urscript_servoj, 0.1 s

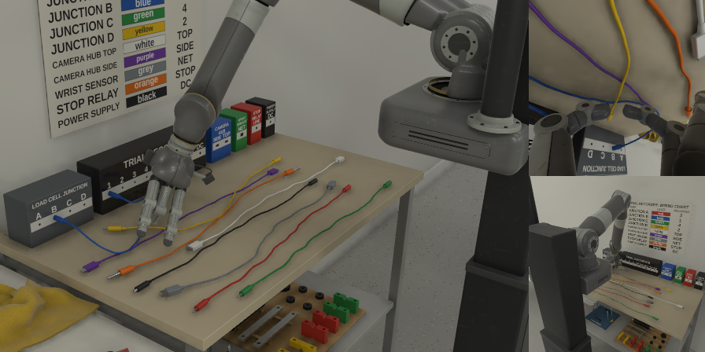R joints -6 64 20 96 -13 3 -114, 634 301 32, 24 36 -90, -74 66 6, 18, tips 0 -22 157, 30 124 157, 0 19 160, -30 124 157. Torso joints 945. Base. Camera -388 1323 761, 52 -76 -40, -82 -58 3
servoj([-0.1036, 1.1179, 0.3485, 1.6751, -0.2265, 0.0514, -1.9905])
rq_move(225)
set_thumb([0.000, -0.022, 0.157])
set_index([0.030, 0.124, 0.157])
set_middle([0.000, 0.019, 0.160])
set_ring([-0.030, 0.124, 0.157])
set_torso([0.945])
set_base([0.000, 0.000, 0.0000])

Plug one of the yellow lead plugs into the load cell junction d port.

servoj([-0.1502, 1.0896, 0.3190, 1.6534, -0.1971, 0.0790, -1.9483])
rq_move(222)
set_thumb([0.000, -0.023, 0.157])
set_index([0.030, 0.125, 0.157])
set_middle([0.000, 0.020, 0.160])
set_base([0.000, 0.000, 0.0001])
